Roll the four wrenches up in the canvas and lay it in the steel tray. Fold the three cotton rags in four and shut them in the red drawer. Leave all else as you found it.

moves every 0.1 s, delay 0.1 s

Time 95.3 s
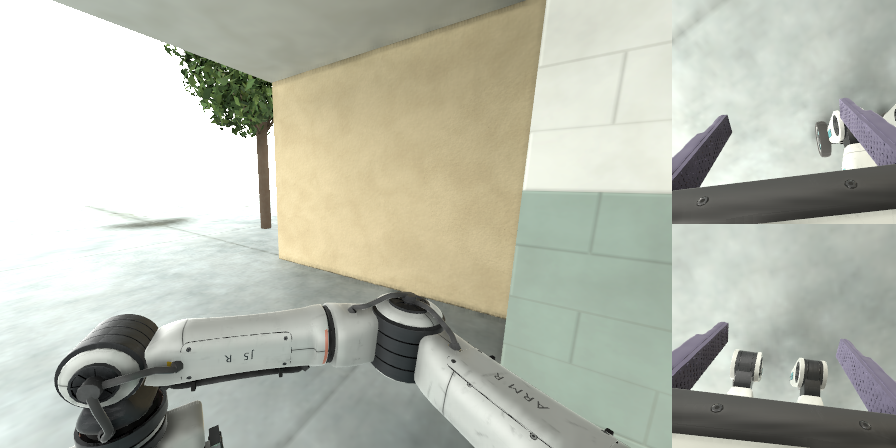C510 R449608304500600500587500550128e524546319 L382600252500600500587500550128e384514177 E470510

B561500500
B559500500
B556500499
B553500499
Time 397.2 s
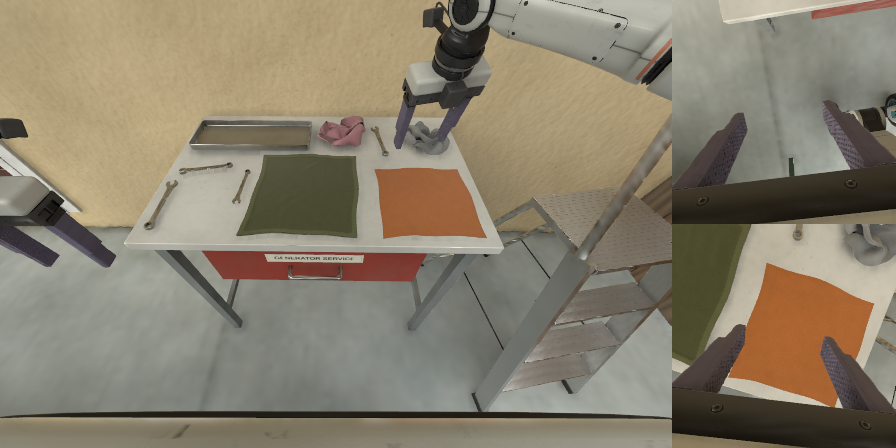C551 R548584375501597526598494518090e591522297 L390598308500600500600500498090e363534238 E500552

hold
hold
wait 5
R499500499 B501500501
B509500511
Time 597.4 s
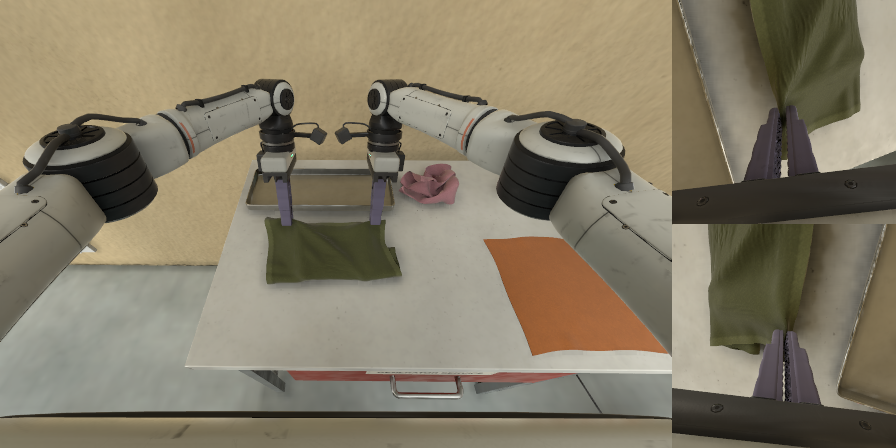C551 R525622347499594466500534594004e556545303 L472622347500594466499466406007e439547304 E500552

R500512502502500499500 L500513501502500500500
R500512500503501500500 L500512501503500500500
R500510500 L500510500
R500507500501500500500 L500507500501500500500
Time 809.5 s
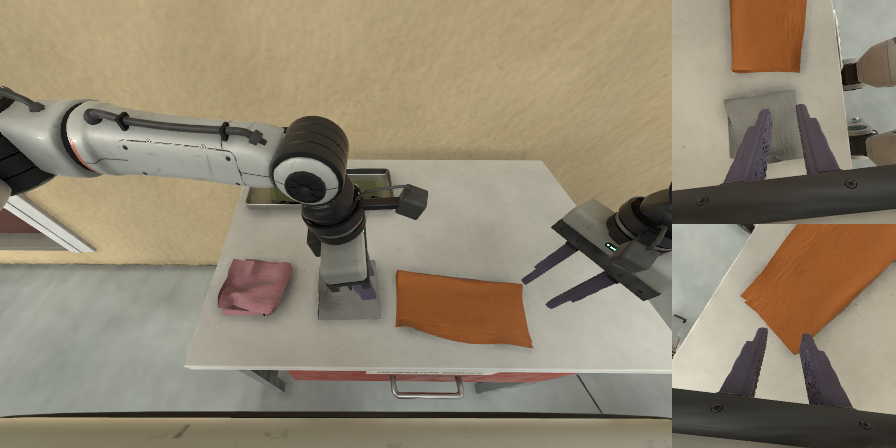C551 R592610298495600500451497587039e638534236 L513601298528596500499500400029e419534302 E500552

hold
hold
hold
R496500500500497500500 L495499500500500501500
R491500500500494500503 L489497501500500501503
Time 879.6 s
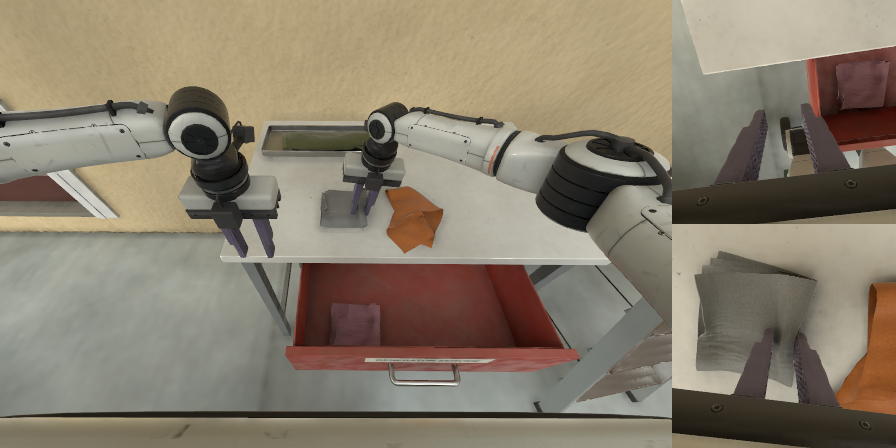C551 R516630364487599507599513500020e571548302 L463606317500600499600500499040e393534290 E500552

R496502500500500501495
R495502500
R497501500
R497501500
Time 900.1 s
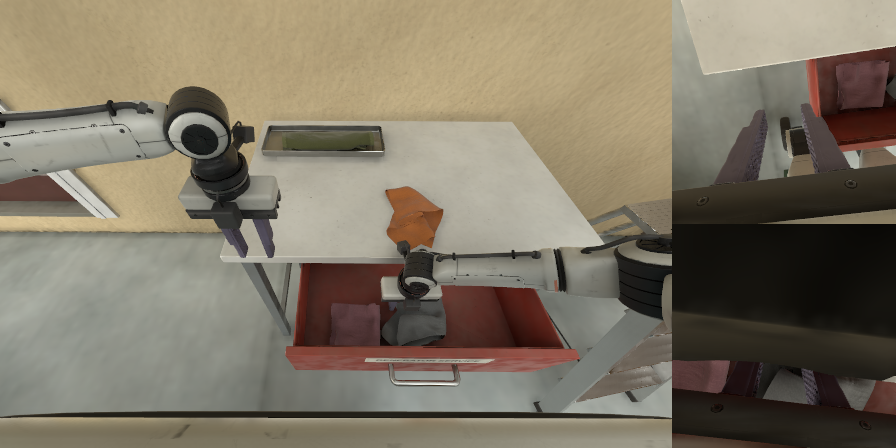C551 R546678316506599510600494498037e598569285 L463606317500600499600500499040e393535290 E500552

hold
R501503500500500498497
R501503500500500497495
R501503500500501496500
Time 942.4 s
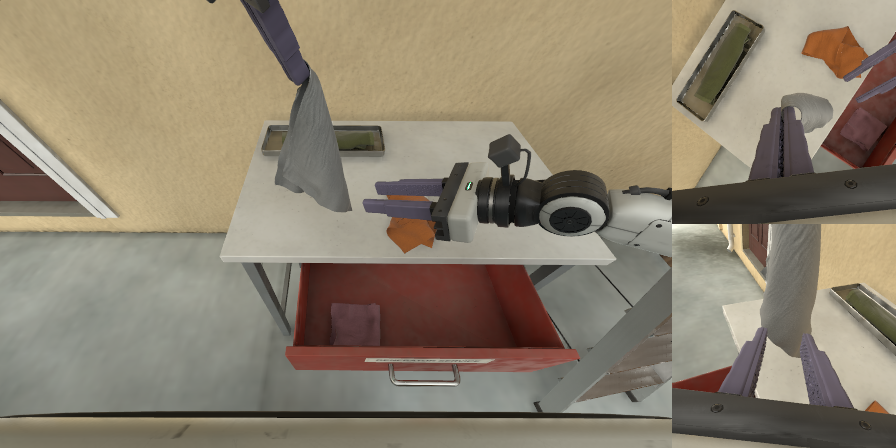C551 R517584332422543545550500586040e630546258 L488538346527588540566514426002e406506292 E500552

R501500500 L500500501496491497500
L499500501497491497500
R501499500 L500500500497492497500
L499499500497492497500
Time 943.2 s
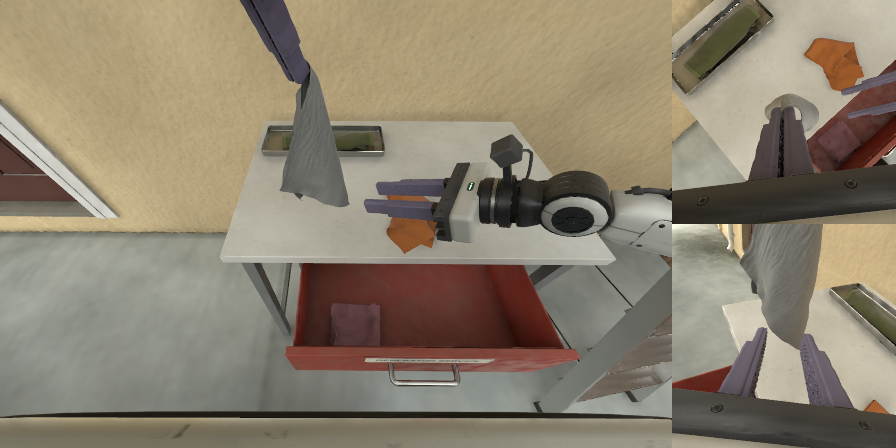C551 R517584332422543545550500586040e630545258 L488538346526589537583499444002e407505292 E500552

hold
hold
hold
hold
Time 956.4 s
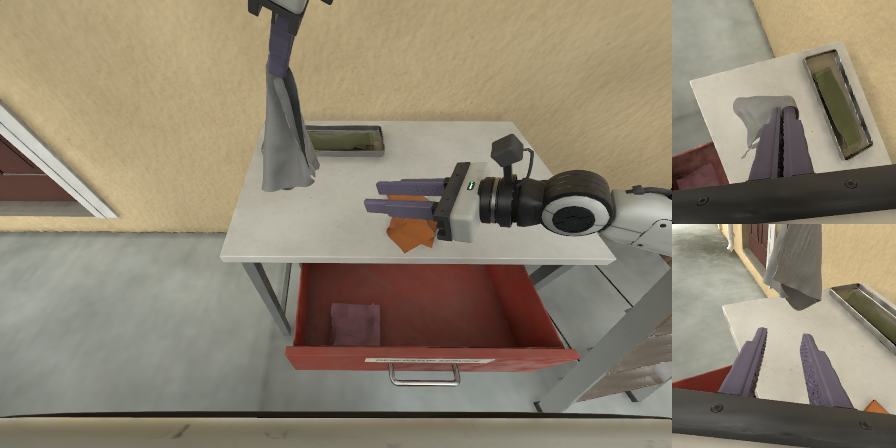C551 R517584332422543545550500586040e631545258 L480539354469583546521459589002e433492292 E500552

L500500501503492496500e502497499
L500501501502494497500
L500500500
hold
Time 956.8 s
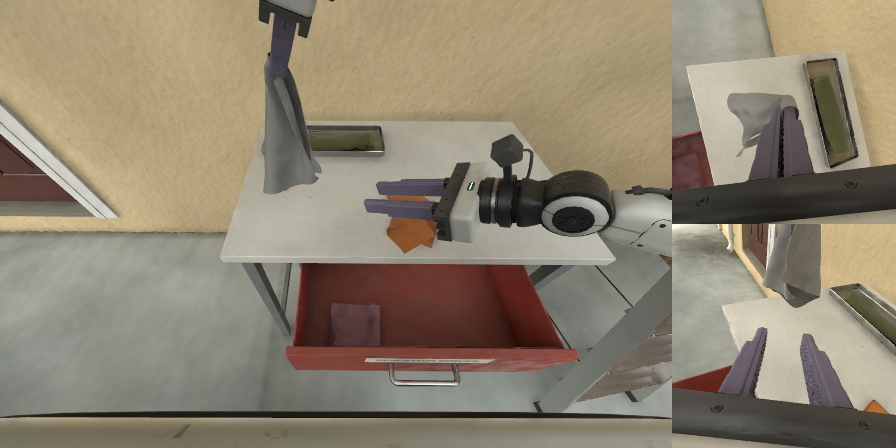C551 R517584332422543545550500586040e631545258 L480539355468583546509455589002e433491292 E500552

hold
hold
hold
hold
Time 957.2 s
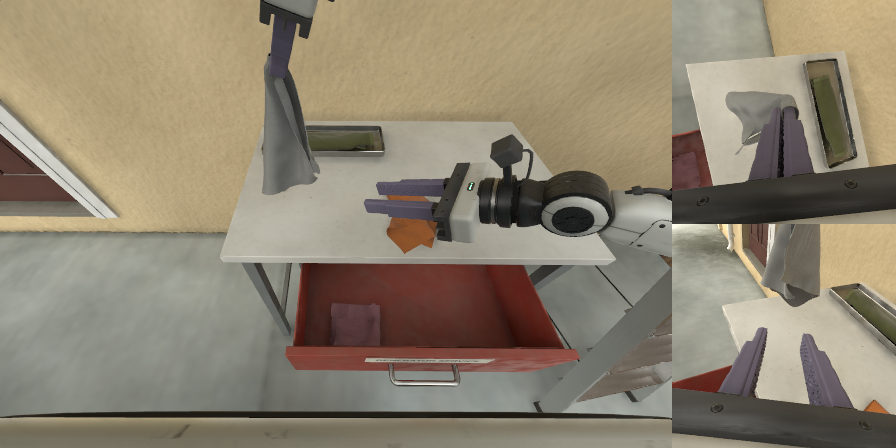C551 R517584332422543545550500586040e631545258 L480539354469583546509455589002e433491292 E500552

hold
hold
hold
hold
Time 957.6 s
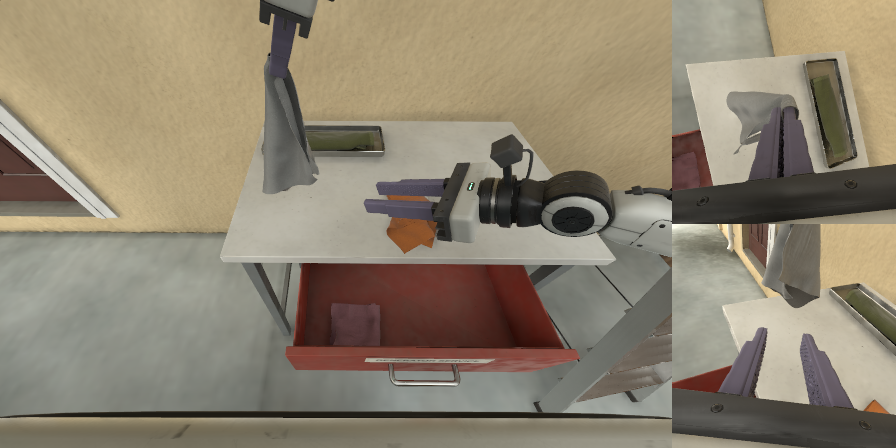C551 R517584332422543545550500586040e631545258 L480539354469583546509455589002e433491292 E500552

hold
hold
hold
hold
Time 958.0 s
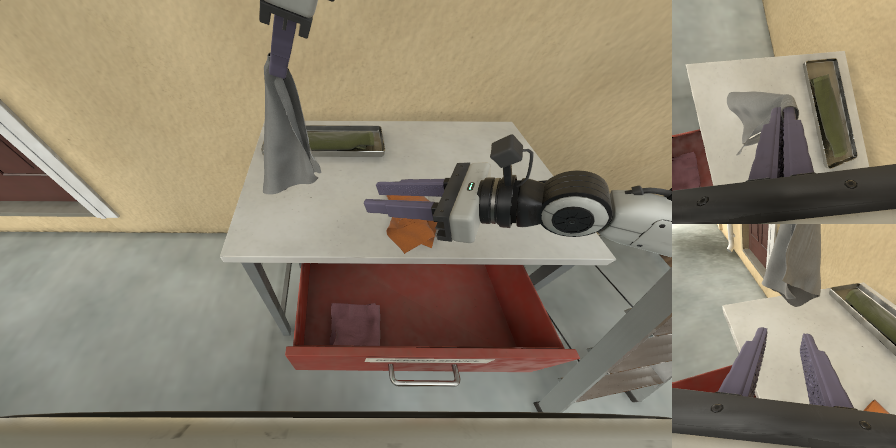C551 R517584332422543545550500586040e631545258 L480539354469583546509455589002e433491292 E500552

hold
hold
hold
hold
hold
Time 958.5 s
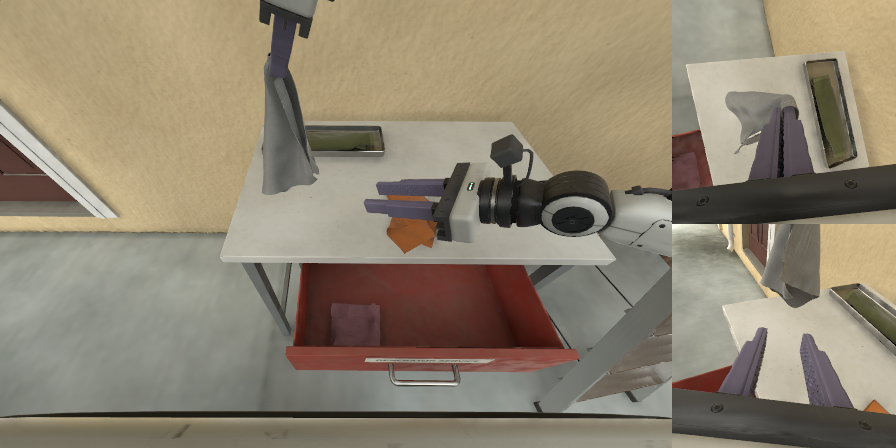C551 R517584332422543545550500586040e631545258 L480539354469583546509455589002e433491292 E500552

hold
hold
hold
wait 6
R497499501500502499500
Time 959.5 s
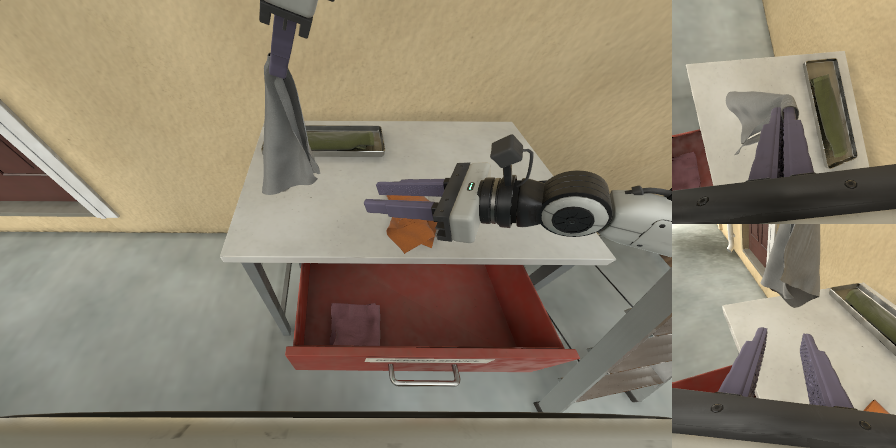C551 R517584332422543545550500586040e631545258 L480539354469583546509455589002e433491292 E500552

R493497502500504500500
R488495502501507500500
R485494503501508501500
R484493505501510501500e488519514
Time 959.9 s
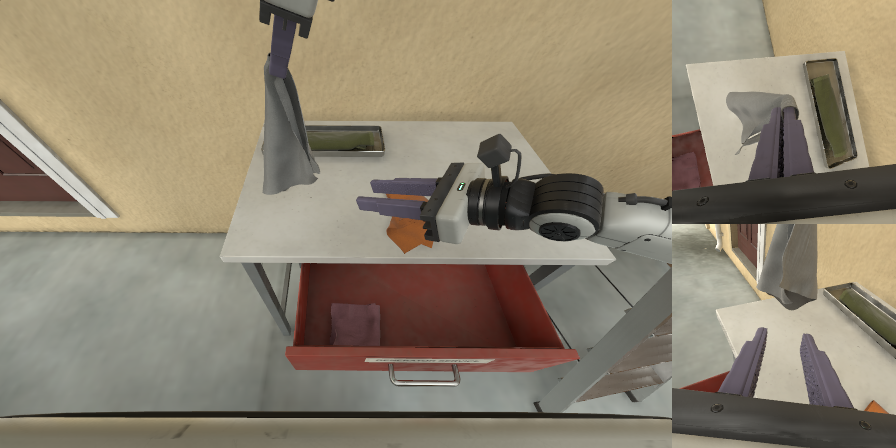C551 R514583333426543551557499582040e629548260 L480539354468583546509455589002e433491292 E500552

R484492505501511501500
R483491505501511501500
R483492505500511501500
R483492505500511501500
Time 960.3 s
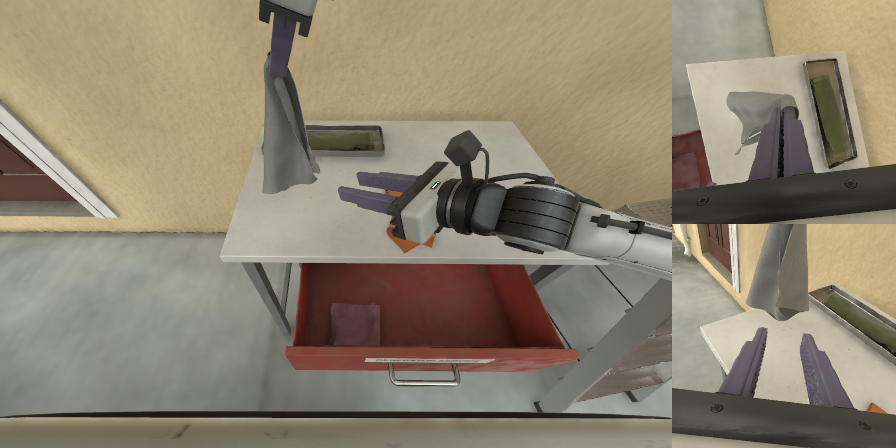C551 R505579335435541564571500571040e620559269 L480539354468583546509455589002e433491292 E500552

R483491505501510501500
R484492505501510501500
R486493504501509501500
R489495503501507500500
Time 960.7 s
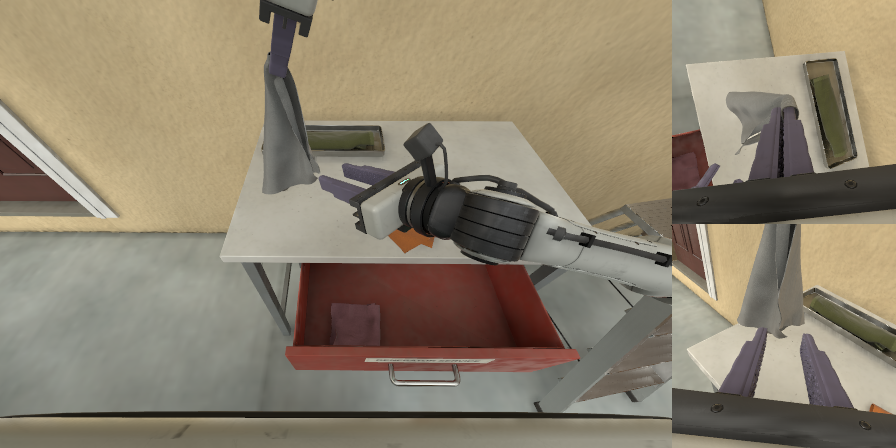C551 R499575337445539574580500560040e608567278 L480539354468583546509455589002e433491292 E500552

R492497502500505500500
R495498501500503500500
hold
hold
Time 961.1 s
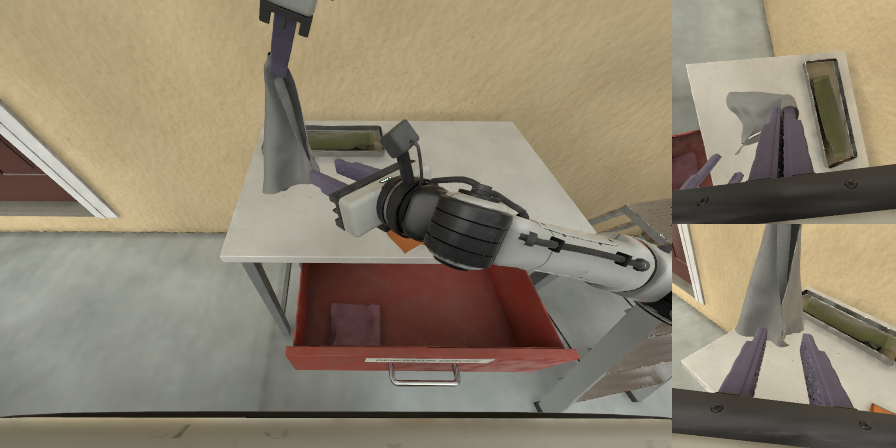C551 R496574338449539577583500555040e603569282 L480539354469583546509455589002e433491292 E500552

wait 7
R499501501500500500497
R498502503500500500494
R497504505
R496504507500500500489
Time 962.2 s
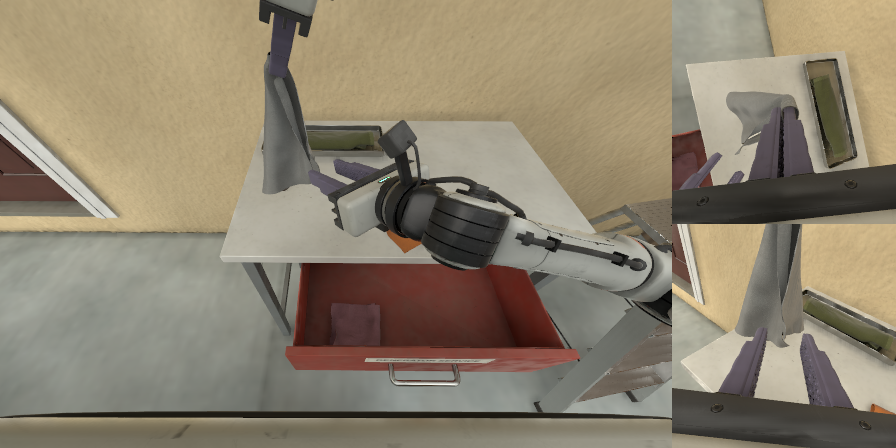C551 R496574339449539577583500556040e602569282 L480539354469583546509455589002e433491292 E500552

R495504508
R495504508500500500495
R495505508
R495505508500500500496
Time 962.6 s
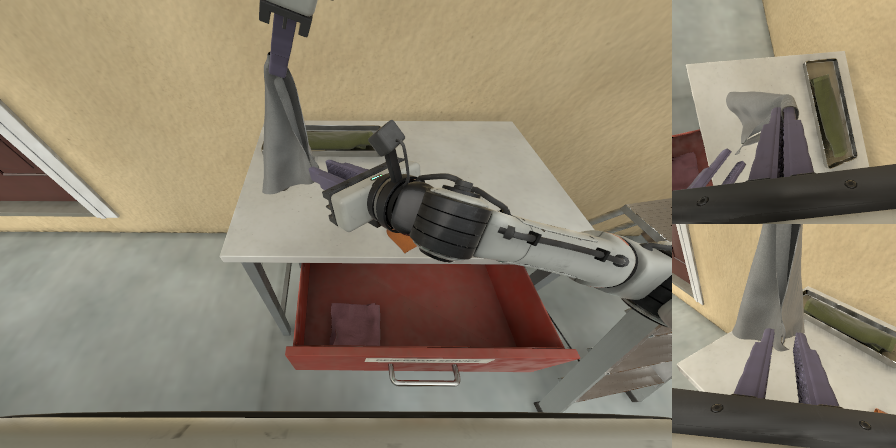C551 R494576342449539577583500556024e600570283 L480539354469583546509455589002e433491292 E500552

R495504508
R495503507
R496503506
R497502504
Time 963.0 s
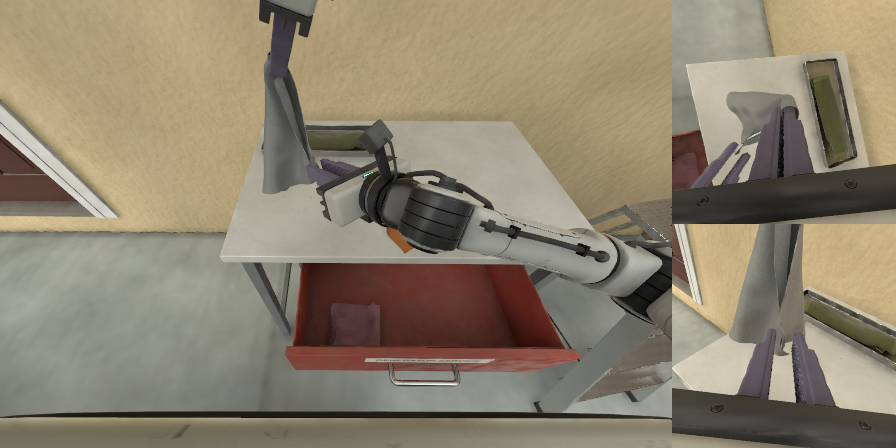C551 R491578346449539577583500556020e598571284 L480539354468583546509455589002e433491292 E500552

hold
hold
R500500500
hold
R500500500500500500492
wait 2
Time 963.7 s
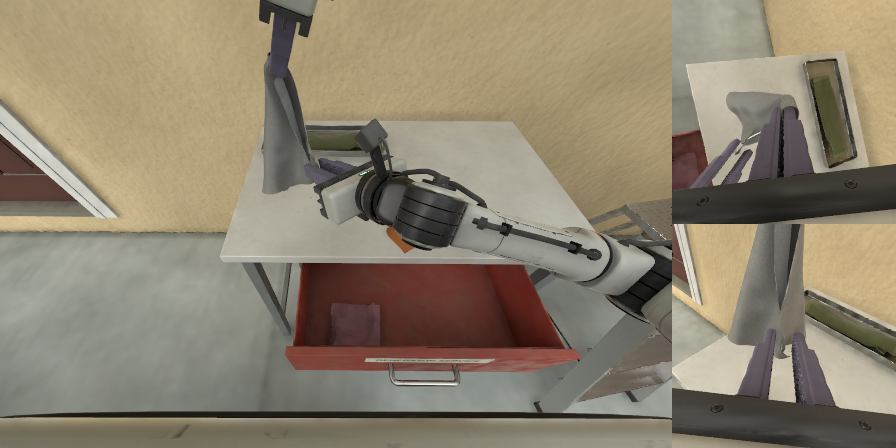C551 R491579347449539577583500556020e597571284 L480539354469583546509455589002e433491292 E500552

hold
R500500500500500500496
hold
R500500500500500500495
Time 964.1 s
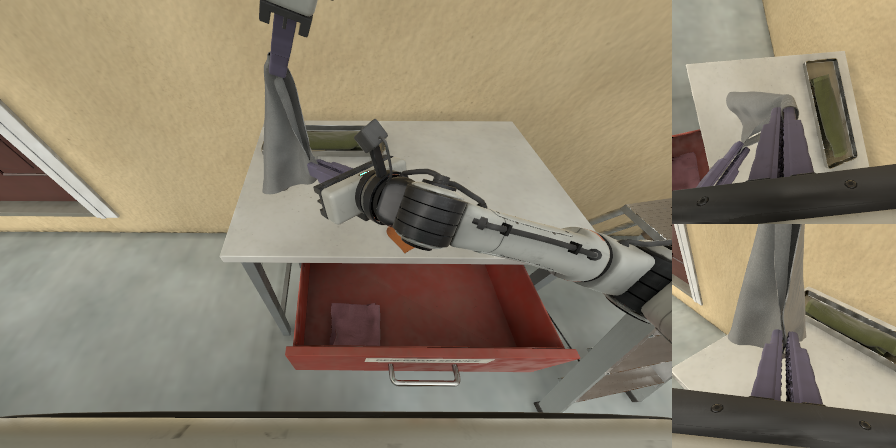C551 R491579347449539577583500556006e597571284 L480539354469583546509455589002e433491292 E500552

hold
hold
hold
hold
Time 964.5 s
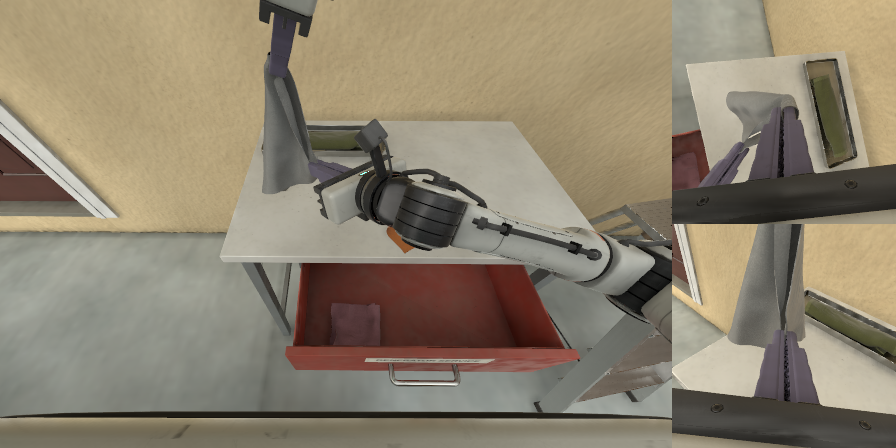C551 R491579347449539577583500556002e597571284 L480539354469583546509455589002e433491292 E500552

hold
hold
hold
R503499499499499499500
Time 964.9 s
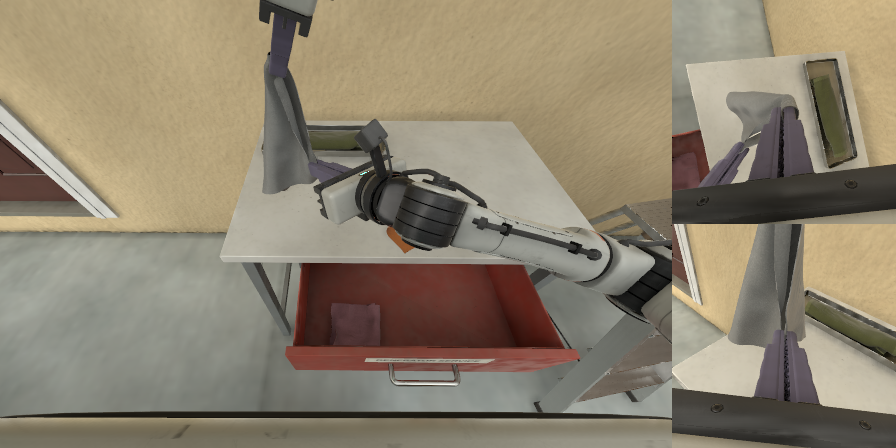C551 R491579347449539577583500556002e597571284 L480539354469583546509455589002e433491292 E500552

R507498498499498498500
R511496498498497497500
R513495497497497497500e515481500
R515495496496496496500e517479499
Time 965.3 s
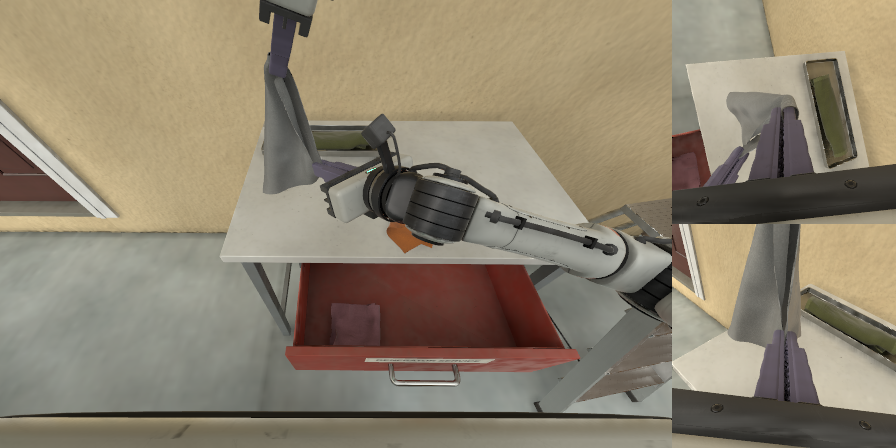C551 R494577346448543574581499558002e602566284 L480539354469583546509455589002e433491292 E500552

R515496496497496496500e515481497
R512496497497497496500e512487497
R508497498498498497500e508491498
R504499499
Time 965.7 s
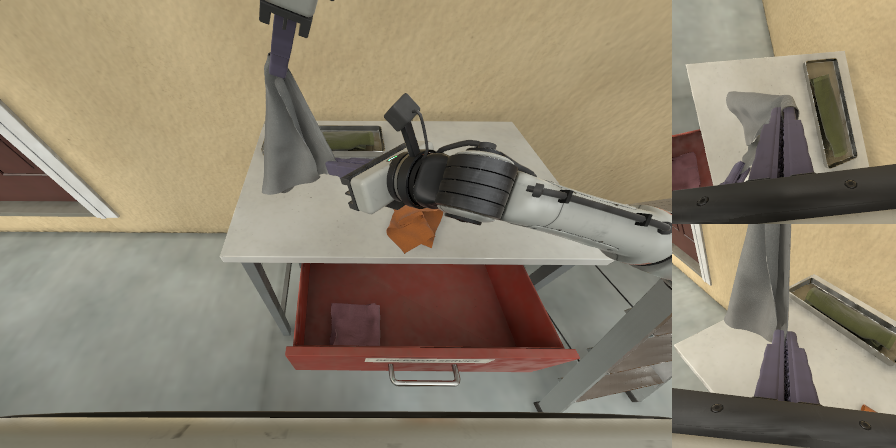C551 R500576344447549569578497562002e608560282 L480539354469583546509455589002e433491292 E500552

hold
hold
R500500500
hold
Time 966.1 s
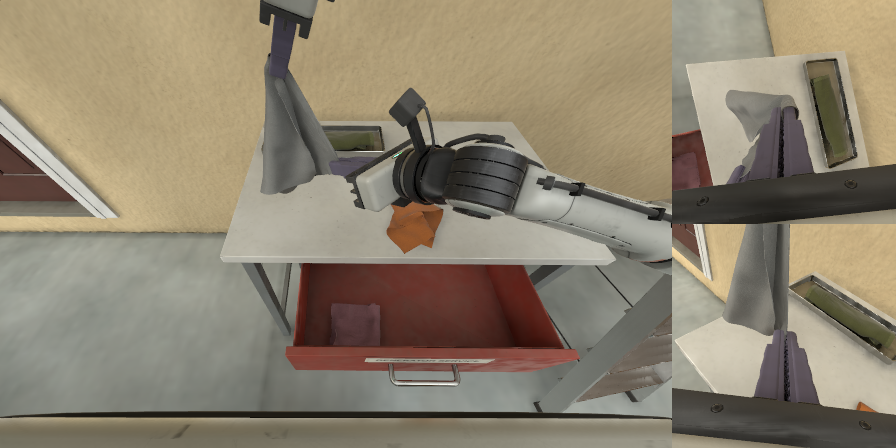C551 R501576344447550569578497563002e608560282 L480539354469583546509455589002e433491292 E500552

hold
hold
hold
hold
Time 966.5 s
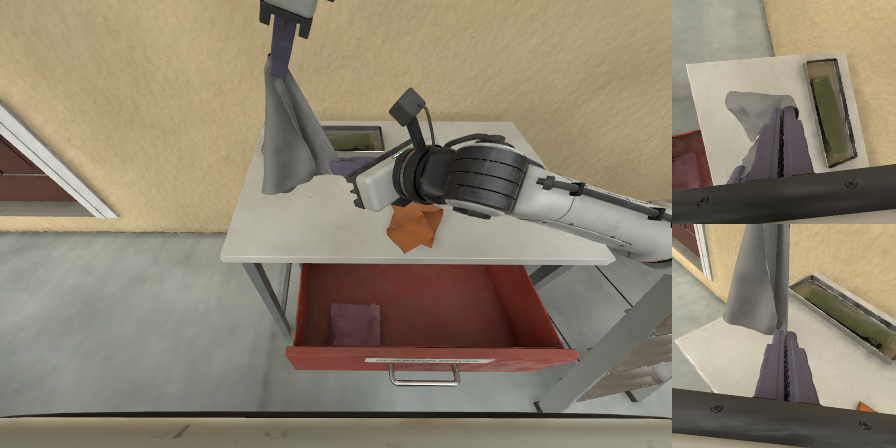C551 R501576344447550569578497563002e608560282 L480539354469583546509455589002e433491292 E500552

hold
hold
hold
hold
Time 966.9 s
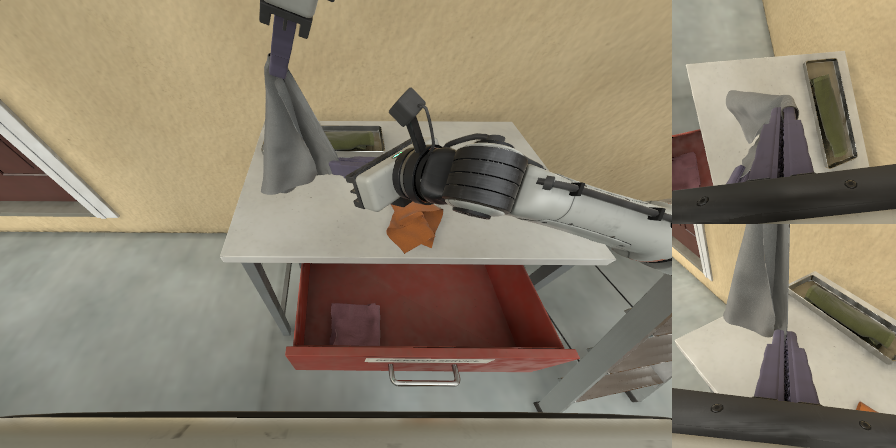C551 R501576344447550569578497563002e608560282 L480539354469583546509455589002e433491292 E500552

hold
hold
hold
hold
hold
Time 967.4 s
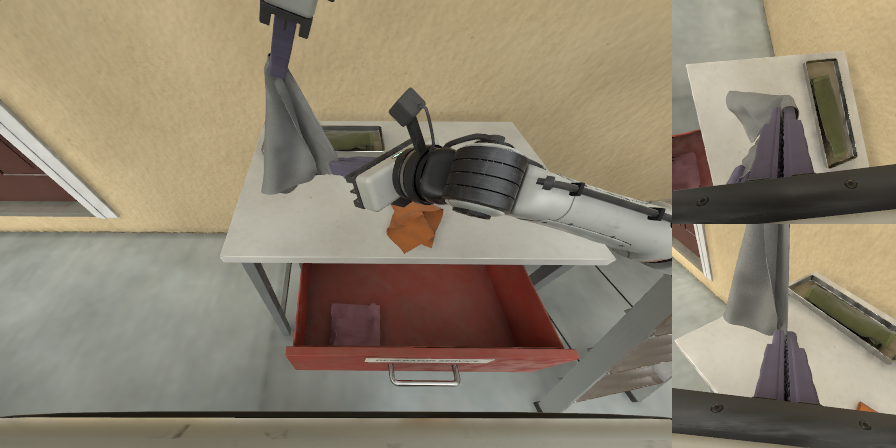C551 R501576344447550569578497563002e608560282 L480539354469583546509455589002e433491292 E500552

hold
hold
hold
R501500500500499499500 L500500501499503501500
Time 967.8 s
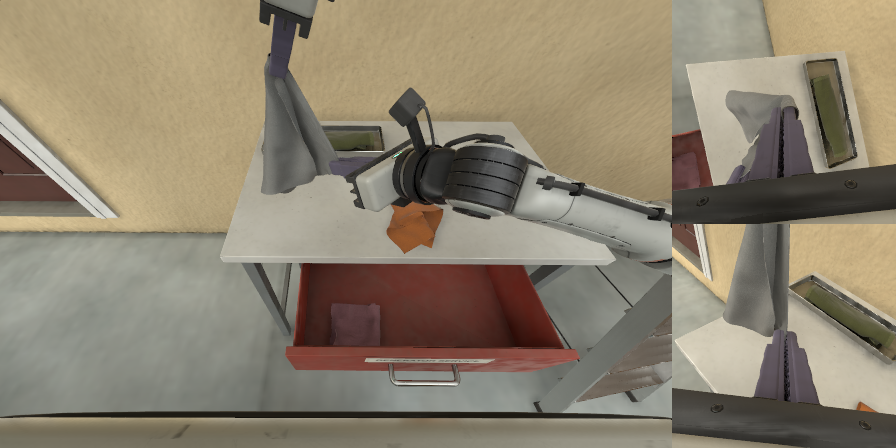C551 R501576344447550569578497563002e608560282 L480539354469583546509455589002e433491292 E500552

R503499501499498497500 L499501501498506502500
R504498501499497496500 L499501501497509504500
R505498501500496495500 L499502500496512505500
R506498501500496494500 L499502500495515505500
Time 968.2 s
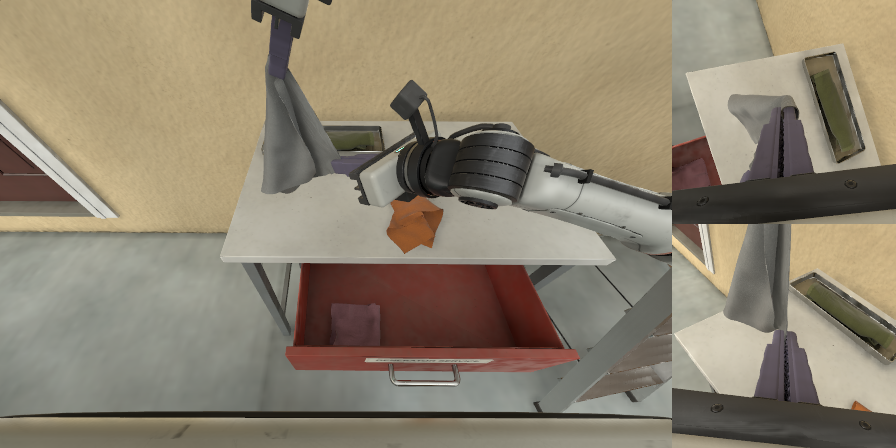C551 R502575344447553566575493566002e609556282 L479540355470584546523460588002e432492292 E500552

R506498502499496494500 L498503501495516506500
R506498502499496494500 L498503501495516506500
R506497501499495494500 L499503501495516506500
R506497501500495493500 L499503500495516506500
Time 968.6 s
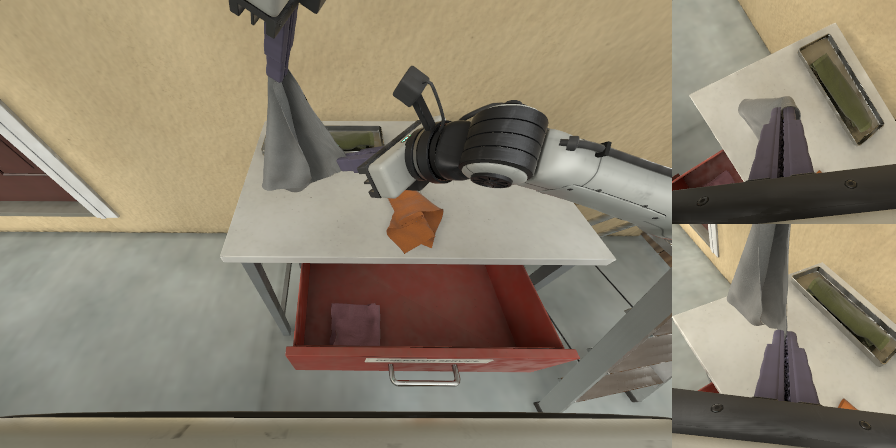C551 R505574345448559562570487571002e611551283 L479541355474585546548469582002e428493293 E500552

R505497502500496493500 L499503500495516506500e495500499
R506497502499496494500 L498503501495516506500
R506497502499496494500 L498503501495516506500
R506497502500496494500 L498504500495516506500
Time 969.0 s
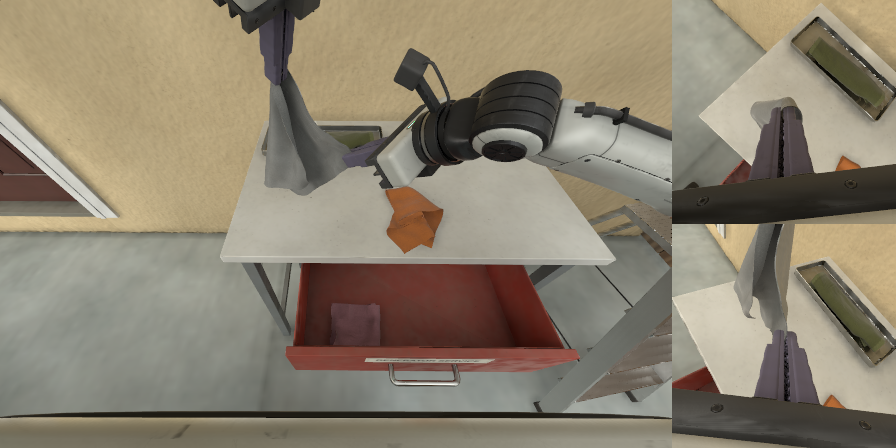C551 R508573346450564558563481575002e611547284 L478542355478586546569481570002e426494293 E500552

R505497502500496493500 L498503500495516507500
R506497502499496493500 L498503500495516507500
R505496502499495494500 L499503501495515506500
R505496502499496495500 L499504501495516505500
